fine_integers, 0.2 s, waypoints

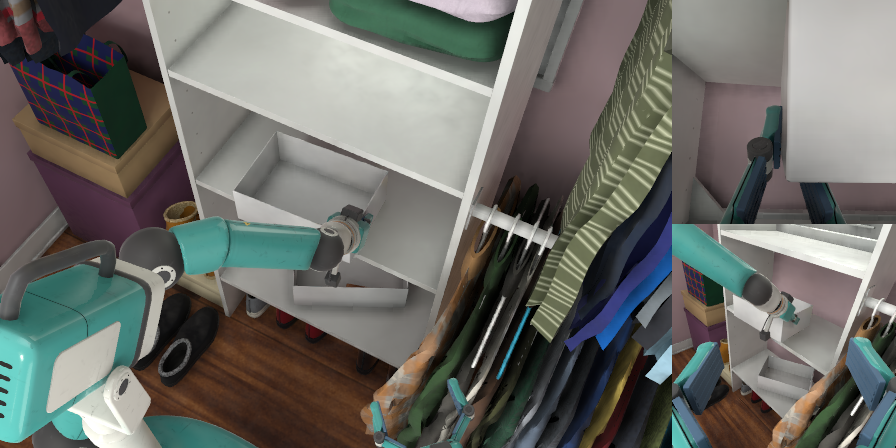R 307 -262 1032, 74 67 -7, 67 -73 15, 96. L 667 -16 814, 77 3 -63, -5 100 -2, 2. Camera -43 -317 1937, 50 25 -83, 47 -88 1
30728,-26212,103152,-18538,-8815,-18314,9598,66721,-1584,81377,-654,22554,87,225

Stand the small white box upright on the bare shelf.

30720,-26201,103160,-18517,-8827,-18315,9600,71809,-2436,79337,-98,22318,-18,8
